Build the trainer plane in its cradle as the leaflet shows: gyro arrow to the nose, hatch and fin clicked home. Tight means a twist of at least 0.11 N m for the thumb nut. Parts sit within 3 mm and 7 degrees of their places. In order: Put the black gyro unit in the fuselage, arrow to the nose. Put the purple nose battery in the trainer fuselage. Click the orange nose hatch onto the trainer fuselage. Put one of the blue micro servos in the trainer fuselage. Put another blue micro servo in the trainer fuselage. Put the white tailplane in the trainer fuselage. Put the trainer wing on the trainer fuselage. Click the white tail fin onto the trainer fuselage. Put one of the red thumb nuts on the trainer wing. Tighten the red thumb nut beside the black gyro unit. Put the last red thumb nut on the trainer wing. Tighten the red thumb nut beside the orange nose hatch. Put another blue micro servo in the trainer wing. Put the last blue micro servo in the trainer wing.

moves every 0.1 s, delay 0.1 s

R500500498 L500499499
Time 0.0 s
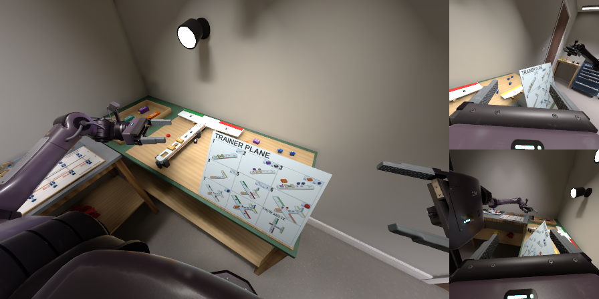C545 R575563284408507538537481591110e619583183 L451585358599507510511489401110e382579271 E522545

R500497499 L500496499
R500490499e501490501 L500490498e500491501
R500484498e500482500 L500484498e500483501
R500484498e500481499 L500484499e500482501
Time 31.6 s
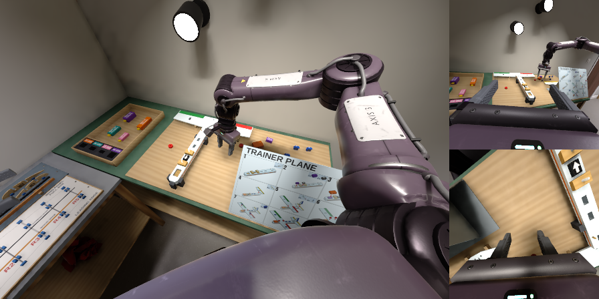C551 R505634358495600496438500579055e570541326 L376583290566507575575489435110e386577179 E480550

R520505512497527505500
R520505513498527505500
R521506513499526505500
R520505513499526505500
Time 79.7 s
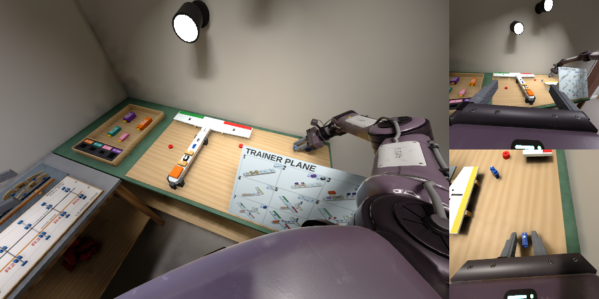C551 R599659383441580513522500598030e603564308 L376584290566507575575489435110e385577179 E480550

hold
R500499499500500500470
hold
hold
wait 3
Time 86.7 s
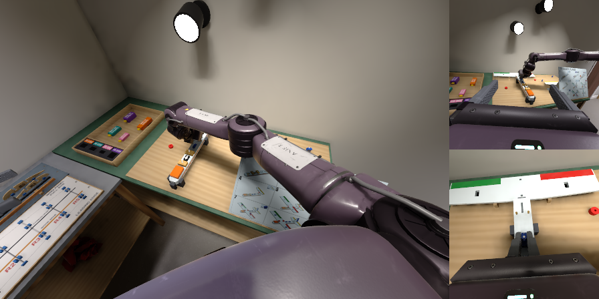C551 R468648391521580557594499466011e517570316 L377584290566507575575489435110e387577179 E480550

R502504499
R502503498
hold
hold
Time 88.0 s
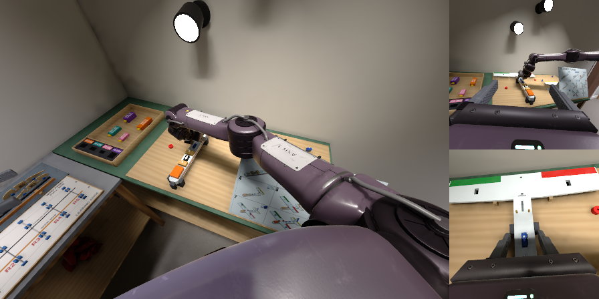C551 R468649391520580557594499467072e517570316 L377584290566507575575489435110e387577179 E480550

R502490498
R503482498
R507479499500496500500
R514480500499491500500
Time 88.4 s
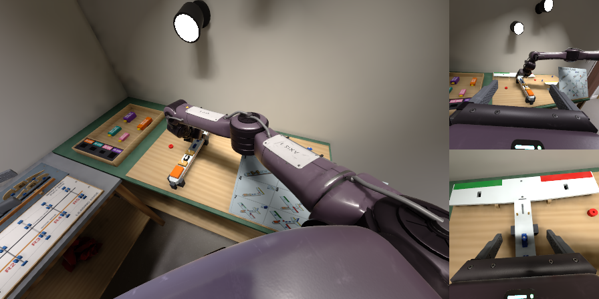C551 R468643391519580557595499469095e522568319 L377584290566507575575489435110e387577179 E480550

R525481499499488501500
R533483498499486501500e557487519
R540486496498484500500
R545488494498482500500
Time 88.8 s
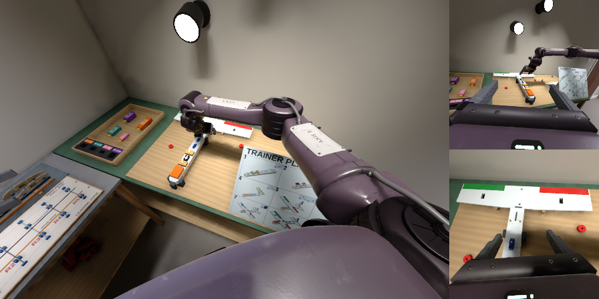C551 R481636390506581558599499490095e547562327 L377584290566507575575489435110e386577179 E480550

R547490492498482500500
R548493489498482500500
R548495488499481500500
R548497487499481500500
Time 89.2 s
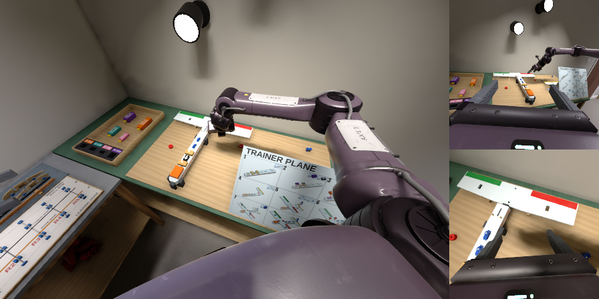C551 R502632386490582556598499518095e579558324 L377584290566507575575489435110e386577179 E480550

R548499485499482500500
R547500483499482500500
R547502481499481500500
R547504480499481500500
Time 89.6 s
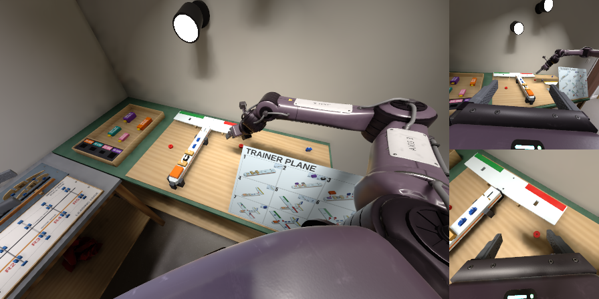C551 R522632379475583550589500545095e604557309 L376584290566507575575489435110e386577179 E480550

R546506478499482500500
R545507476499482500500
R544509474499481499500
R542511472500481499500
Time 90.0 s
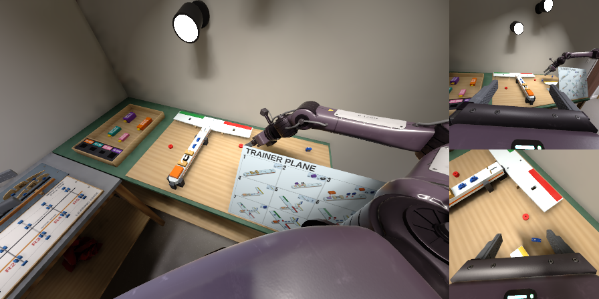C550 R541636369463584540573500568095e618555290 L376584290566507575575489435110e385577180 E480550

R540513471500482500500
R538516469499482500500
R535519468500481500500
R531523467500481499500
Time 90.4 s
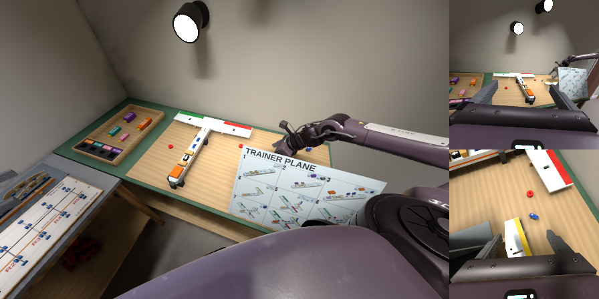C550 R558643355453584528551500586095e625553276 L376584290566507575575489435110e385577180 E480550

R523522473500484499500e504501492
R514520482499488500500e500504500
R507514491500493500500
R502507496500497500500
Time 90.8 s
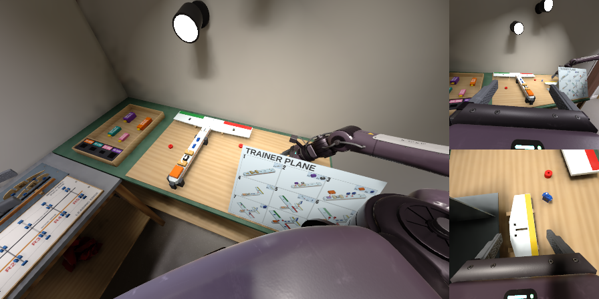C550 R565651347449584519534500594095e625553274 L376584291566507575575489435110e385577180 E480550

hold
hold
hold
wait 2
R499500500
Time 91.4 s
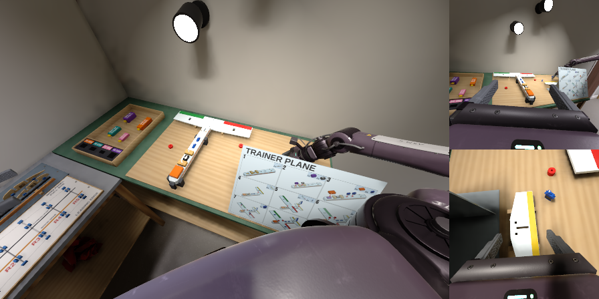C550 R565651347449584518534500594095e625553274 L376584291566507575575489435110e385577180 E480550

hold
hold
R500501499
R498507499
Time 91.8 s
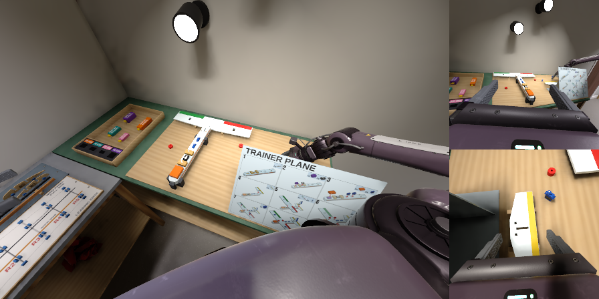C550 R564652347449584518534500594095e625553275 L376584291566507575575489435110e385577180 E480550

R496514499
R497515499
R499512499
R500506500
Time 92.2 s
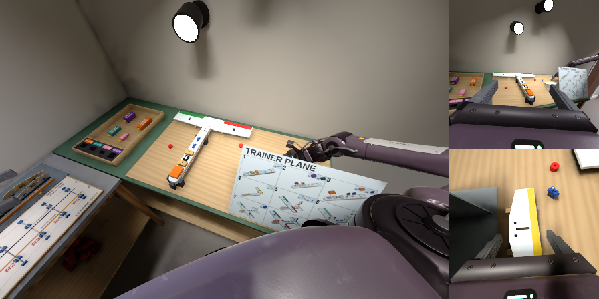C551 R563658347449584518534500594095e624554278 L376584290566507575575489435110e385577180 E480550

hold
R501500499
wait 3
R500499499500500500465
hold
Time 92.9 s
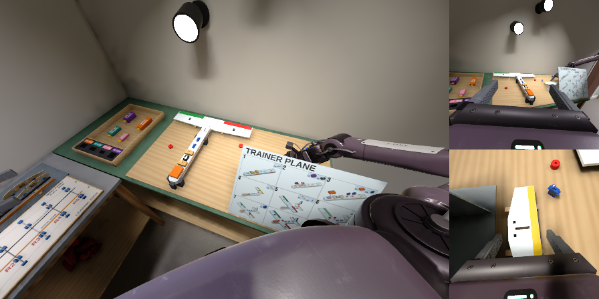C550 R563658347449584518534500594095e624554279 L376584290566507575575489435110e385577180 E480550

hold
hold
hold
hold
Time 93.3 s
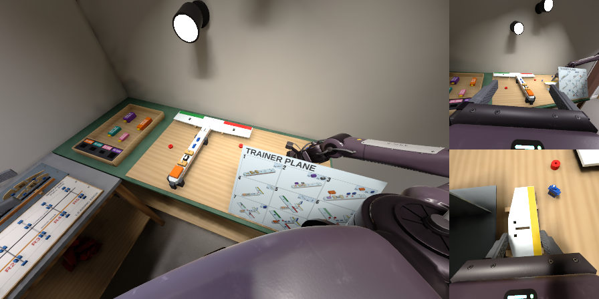C550 R563658347449584518534500594066e624554279 L376584290566507575575489435110e385577180 E480550

R501497500
R501491499
R498484502501500502500
R493478507502501505500
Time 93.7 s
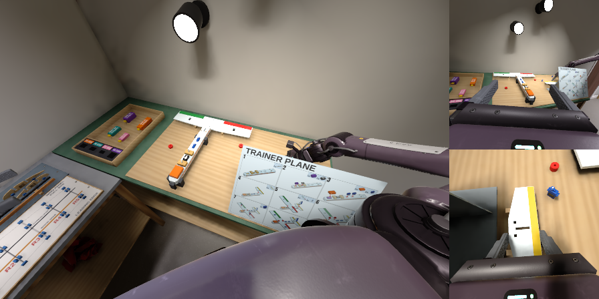C550 R563655348448583519534500594066e624553277 L376584290566507575575489435110e385577180 E480550

R483475517503501509500
R473475529505502512500
R465479536505502513500
R461482537505502512500
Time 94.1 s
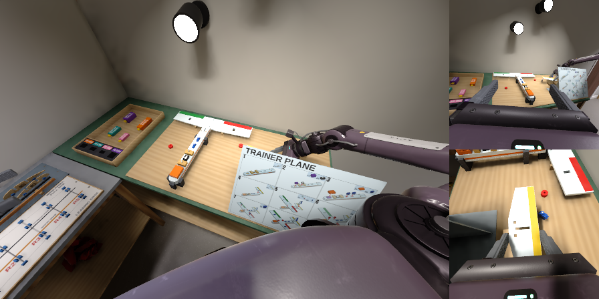C550 R552645359436573525536500593066e623554281 L376584291566507575575489435110e385577180 E480550

R460485536505502511500
R460488535504502509500
R459490534503502507500
R458491533502501505500e476506535
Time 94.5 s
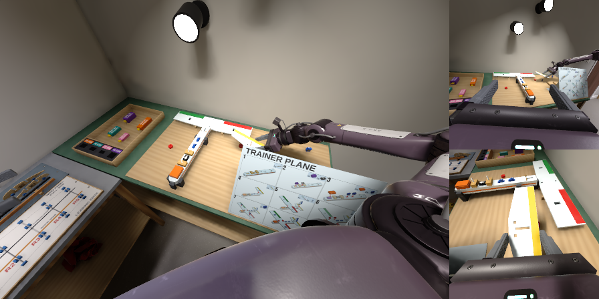C550 R533639375427562530539500592066e616558294 L376584290566507575575489435110e385577180 E480550

R458492531
R458493531
R457495529500500498500
R456496528499500496500
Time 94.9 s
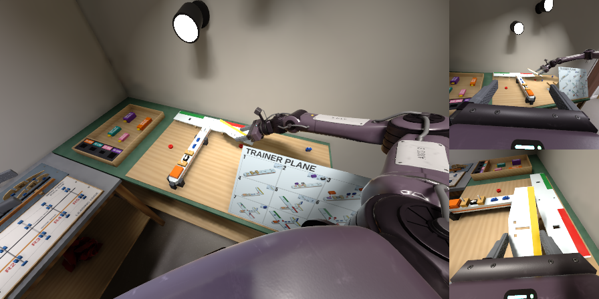C551 R514637389427561530538500592066e603561309 L376584290566507575575489435110e386577179 E480550

R456497526498500493500
R456499525497499492500
R455501524497498490500
R455504522496498488500
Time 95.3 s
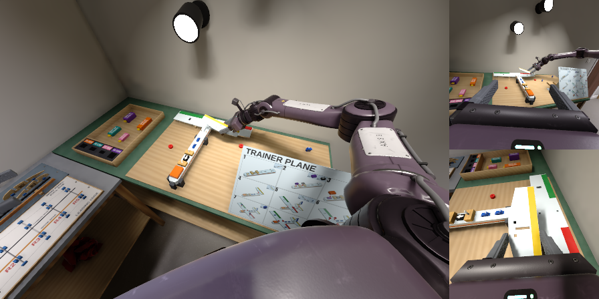C551 R494637401434570526536500593066e581561323 L376584290566507575575489435110e386577179 E480550

R459507518496498488500
R465511514496498488500
R476513509497499490500
R487512504498500493500
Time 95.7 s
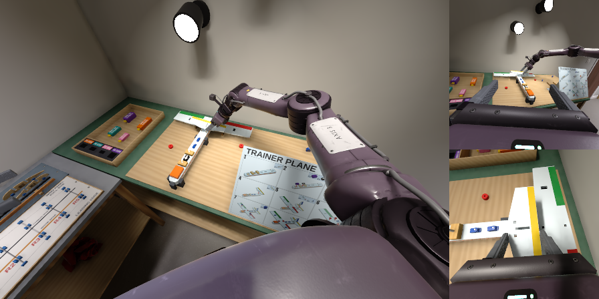C551 R480641407445581519534500594066e557560328 L376584290566507575575489435110e386577179 E480550

R497511500499500496500
R501506499
R502502499
R502501498
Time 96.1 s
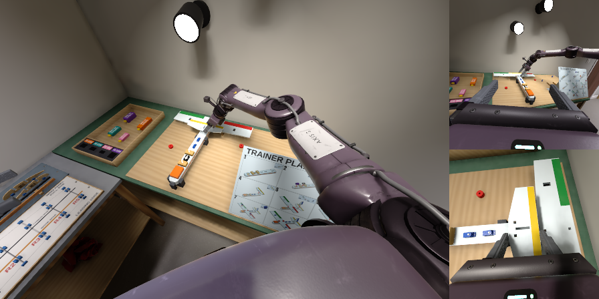C551 R477645408449584518534500594066e542563327 L377584290566507575575489435110e386577179 E480550

hold
hold
hold
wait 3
R503499497
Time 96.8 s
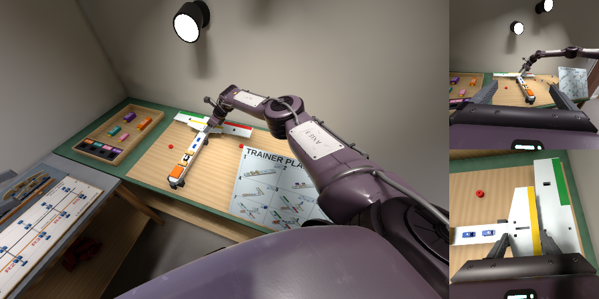C551 R477646408449584518534500594066e542563327 L377584290566507575575489435110e386577179 E480550

hold
R503499498
hold
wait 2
R502500497
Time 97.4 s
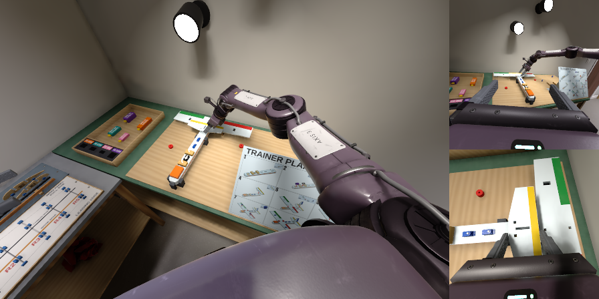C551 R478646408449584518534500594066e543563327 L377584290566507575575489435110e386577179 E480550

R503501497
R503501498
R502501498
R501502498
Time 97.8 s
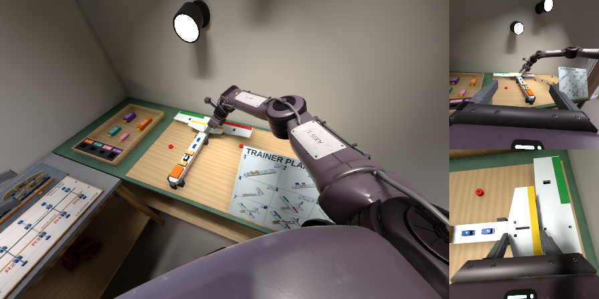C551 R478647408449584518534500594066e543563327 L377584290566507575575489435110e386577179 E480550

R501502498
R502501498
R502501498
R502502498
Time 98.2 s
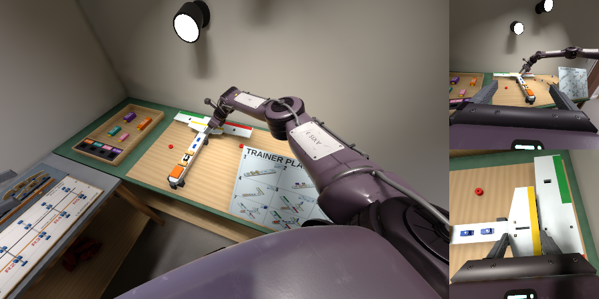C551 R478648408449584518534500594066e543564326 L377584290566507575575489435110e386577179 E480550

R502503498
R502504498
R501504498
hold
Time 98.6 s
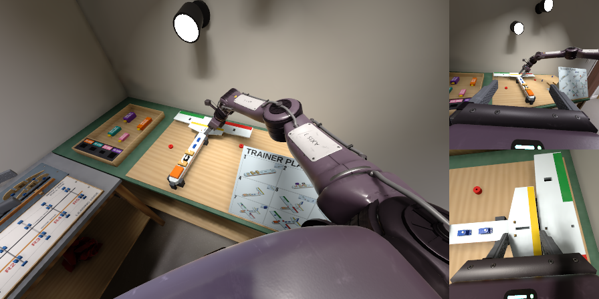C551 R478649408449584518534500594066e542565326 L377584290566507575575489435110e386577179 E480550

hold
hold
hold
R502500498501500500514
R502499498
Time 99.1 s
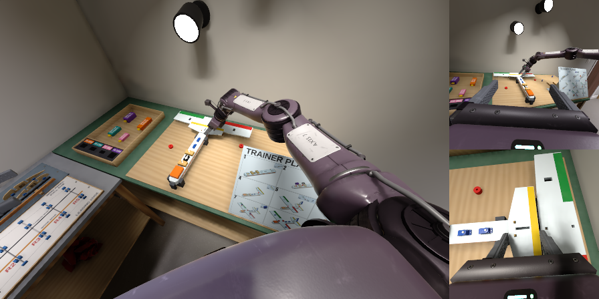C551 R478649408449584518533500594066e542565326 L377584290566507575575489435110e386577179 E480550

R501499498500500500500
hold
hold
hold
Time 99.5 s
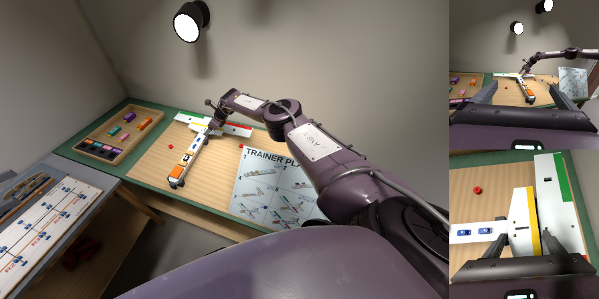C551 R478649408449584518533500594080e542565326 L377584290566507575575489435110e386577179 E480550

hold
R502498498
R502494498
R502490498
R502485498
